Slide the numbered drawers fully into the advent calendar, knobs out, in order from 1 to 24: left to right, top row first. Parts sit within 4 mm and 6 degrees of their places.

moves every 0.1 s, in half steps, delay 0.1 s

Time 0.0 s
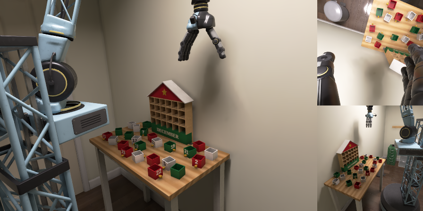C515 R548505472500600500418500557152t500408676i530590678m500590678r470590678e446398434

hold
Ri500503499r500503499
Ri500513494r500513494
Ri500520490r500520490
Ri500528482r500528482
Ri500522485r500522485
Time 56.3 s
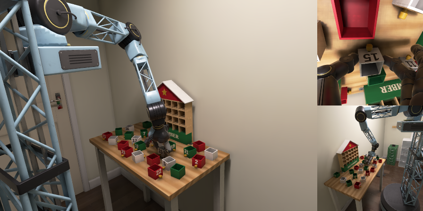C515 R496633499505594534436477573047t500465676i530595675m500535678r470598676e460474535

hold
R500500500
R500500500500500500500
hold
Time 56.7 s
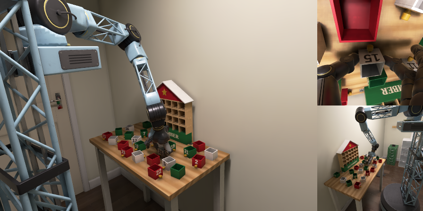C515 R496633499505594534436477573047t500465676i530595675m500535678r470598676e460474535

hold
hold
R500500500
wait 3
Rt500503499m500494499
Rt500501500m500499500
Rt500499500m500501500
hold
Rt500498500m500501500
hold
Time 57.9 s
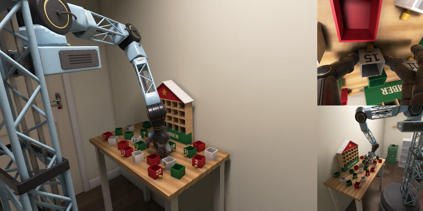C515 R496633499505594534436478573050t500463676i530595675m500537678r470598676e459474535

Rt500494500i500502499m500504500r500502499
Rt500492500i500513493m500505500r500513492
Rt500491500i500520489m500504500r500519488
Rt500492500m500501500r500519487
Ri500516489r500514489
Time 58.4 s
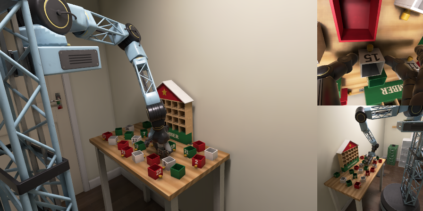C515 R496633499506594534436478573059t500458675i530610668m500541678r470611667e459474535

Rt500495501i500511491r500509492
Rt500495501i500509493r500506495
Rr500504497
Rt500496501
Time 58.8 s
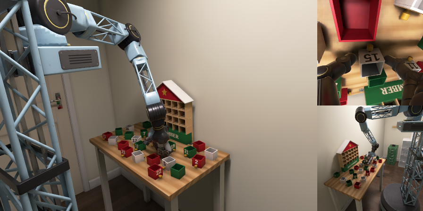C515 R496633499506594534436478573061t500456675i530624658m500541678r470623658e459474536

R501492499t500496501m500501500
R500466500501500501500
R493442507503500500500t500499500
R475432521503500497500t500502500
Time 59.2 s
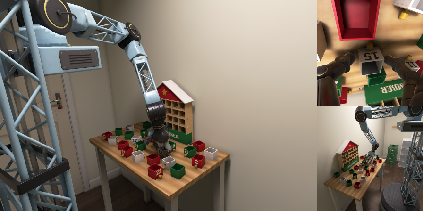C515 R496628500505594534436477573065t500453676i530624657m500541678r470624657e459468536

R449442540504502493500t500503500
R423464562505502488500e394464538
R407482574505502486500e367480540
R396492580506504484500e349488537
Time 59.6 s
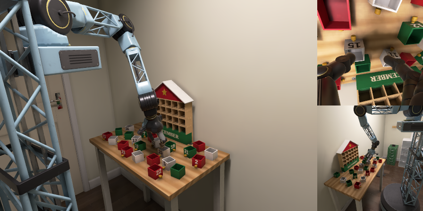C515 R485618509511592537435479573063t500455676i530624657m500541678r470624657e440459543

R397494585508504483500e343488529
R403498590506504481500
R416496602506502481500
R432498612508502483500
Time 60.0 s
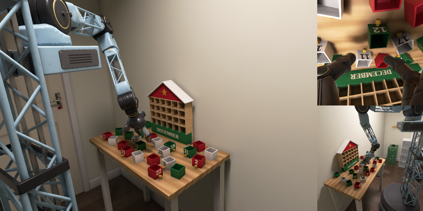C515 R466617527523589540435483574062t500456676i530624657m500541678r470624657e409456547

R451496621508502483500
R468496626506502484500
R481496630505502486500
R494496630505502486500
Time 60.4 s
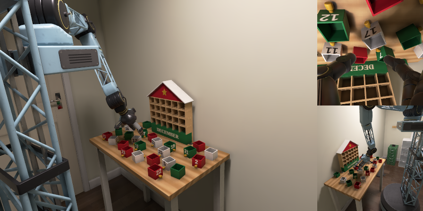C515 R457616552534583544434487574062t500456676i530624657m500541678r470624657e389454545

R504496631507502487500
R509496631507502487500
R515496631505500488500
R516496630504500487500
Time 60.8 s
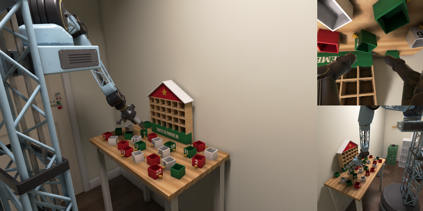C515 R458616579541578546435490575062t500456676i530624657m500541678r470624657e379457543

R518496631504500487500
R516498627507500487500
R514496617505500488500
R512498593505500491500
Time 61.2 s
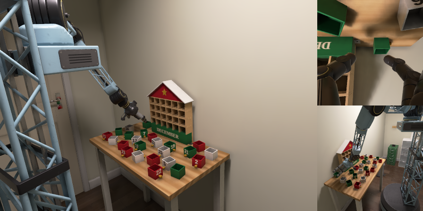C515 R461615605548574548434494575062t500456676i530624657m500541678r470624657e372468542

R508496565504500493500
R508498529
R505498510
hold
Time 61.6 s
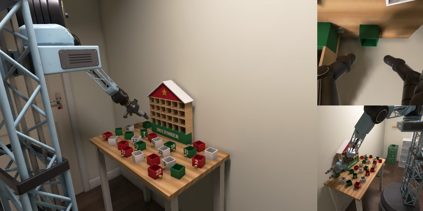C515 R462614617551571549434495575062t500456676i530624657m500541678r470624657e370474540

hold
hold
hold
R503500497
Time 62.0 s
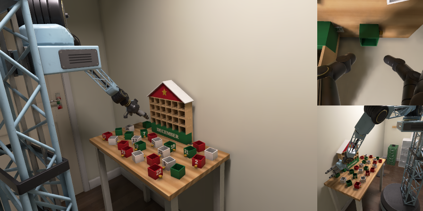C515 R462615617551571549434495575062t500456676i530624657m500541678r470624657e370474540

hold
hold
hold
R510522507
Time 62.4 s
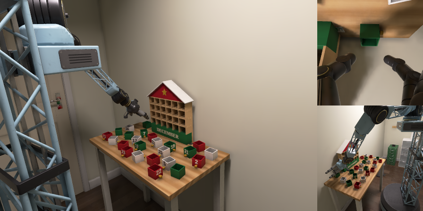C515 R463615617551571549434495575062t500456676i530624657m500541678r470624657e370474540

R517544513500498500500
R515558511
R506556505
R499552499
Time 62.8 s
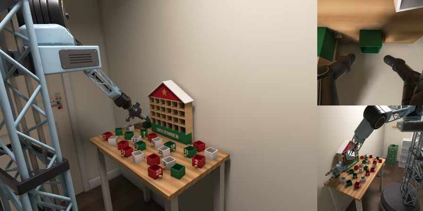C515 R465625619550571549434495575062t500456676i530624657m500541678r470624657e374485540

R499546499
R500530500
hold
hold
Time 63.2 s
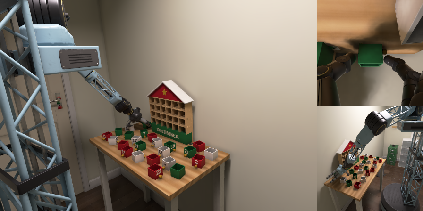C515 R465631619550571550434495575062t500456676i530624657m500541678r470624657e374492538

hold
Rt500502500m500498500
Rt500506500m500495500
hold
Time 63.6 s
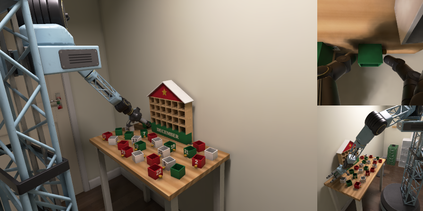C515 R465631619550571550433495574060t500457676i530624657m500540678r470624657e374492538

Rt500506500m500495500
Rt500506500m500495500
Rt500502499m500498499
Rt500504499i500498502m500495499r500496503
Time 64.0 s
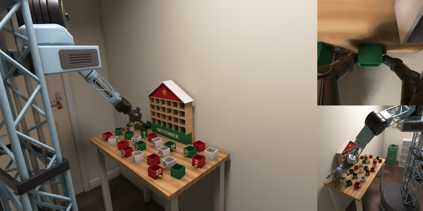C515 R465631619550571550433495574050t500463676i530624657m500536678r470624657e374492538

Ri500495504r500494505
Rt500504499i500494505m500495499r500493506
Ri500495504r500493506
Ri500494504r500493505
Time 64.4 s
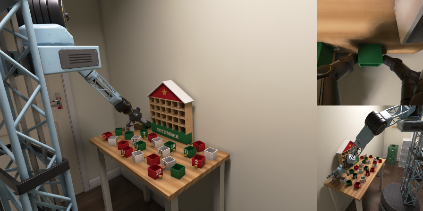C515 R465631619550571550433495574049t500463676i530619662m500535678r470618663e374492538

Ri500494504r500496503
Ri500494504r500498501
R501494499t500504499i500496503m500493499r500497502
R501470499t500506499i500493505m500491498r500494504
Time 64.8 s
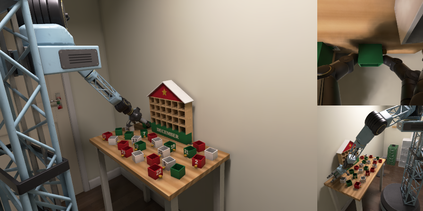C515 R465631619550571550433495574048t500463676i530612666m500535678r470613666e374492539

R500442500i500492505r500492505
R499420501i500492505m500491498r500492505
R495416493500496500500i500492505r500492505
R477430465500486500500i500492504r500493504
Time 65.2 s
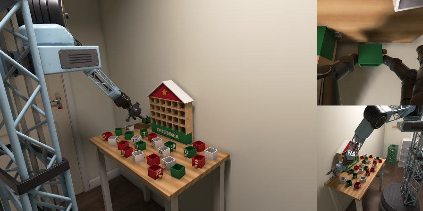C515 R464617618550570551433495574048t500464676i530603672m500535678r470604672e373476541

R456452435500476500500
R439478410500468500500
R437494403501460499500i500497501r500497501
R457506408501448499500
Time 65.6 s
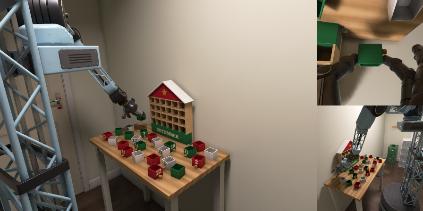C515 R453610602538570560418495557048t500464676i530597675m500535678r470599675e371462541

R487512423503436500500
R537520458503432500500i500499501r500497501
R570530492501436501500
R564544507501456501500
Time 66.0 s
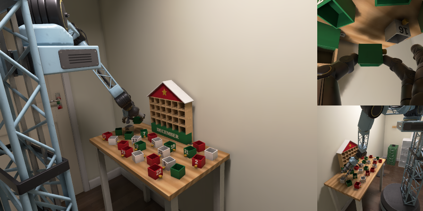C515 R457613593509569572402496517048t500464676i530595676m500535678r470595676e386469545

R535558503501476501500
R508562500
R503560500
R501558501
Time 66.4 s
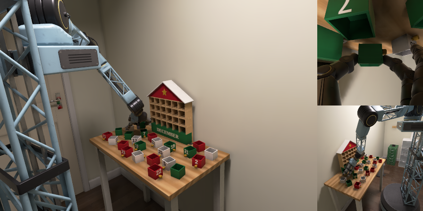C515 R461625594501569573400495506048t500464676i530595676m500535678r470595676e395482545

R501550499
R500530497
hold
hold
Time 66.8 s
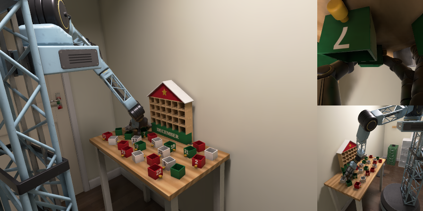C515 R461632594501569573400495506048t500464676i530595676m500535678r470595676e396488544

hold
hold
hold
Rt500503499m500495499
Rt500499500m500500501
